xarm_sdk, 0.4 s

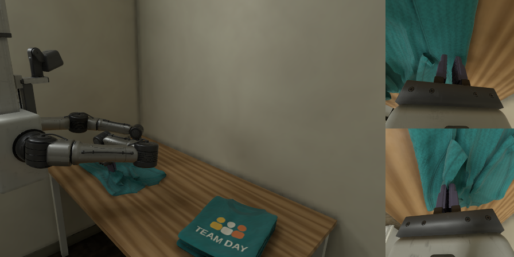R 407 -124 79, 23 0 -97, 97 1 23, 3. L 626 -79 47, 1 0 -100, 95 -30 1, 15. Base. Camera -346 -1194 690, 77 57 -29, 60 -80 3
right.set_servo_cartesian([407.1, -124.3, 78.9, 167.0, 0.0, 90.8])
right.set_gripper_position(31)
left.set_servo_cartesian([626.3, -79.2, 47.4, 179.2, -0.1, 72.6])
left.set_gripper_position(132)
base.move(0.0, 0.0, 0.0)

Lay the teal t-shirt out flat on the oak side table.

right.set_servo_cartesian([383.9, -113.2, 86.3, 165.8, 0.1, 91.7])
right.set_gripper_position(41)
left.set_servo_cartesian([601.2, -102.7, 61.9, 180.4, -0.1, 68.2])
left.set_gripper_position(362)
